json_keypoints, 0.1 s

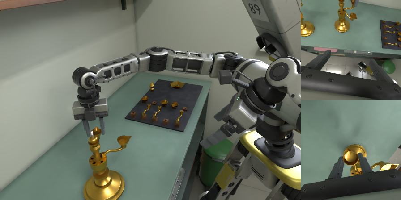R 599 -234 191, 1 4 -100, -98 17 -1, 41. L 313 47 327, 37 -44 -82, -76 -65 0, 110. Base. Camera 593 382 665, -27 -81 -52, -94 34 -3
{"right": {"points": [597.3, -238.6, 310.6, 628.9, -239.1, 190.9, 569.1, -228.5, 190.5]}, "left": {"points": [268.2, 99.1, 424.7, 263.6, 4.8, 326.2, 362.7, 88.8, 326.8]}, "base": [0.0, 0.0, 0.000]}

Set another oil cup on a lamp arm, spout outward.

{"right": {"points": [597.4, -238.5, 310.5, 633.9, -239.7, 190.8, 564.3, -227.4, 190.4]}, "left": {"points": [268.4, 99.1, 424.9, 263.8, 4.7, 326.4, 362.9, 88.8, 327.0]}}
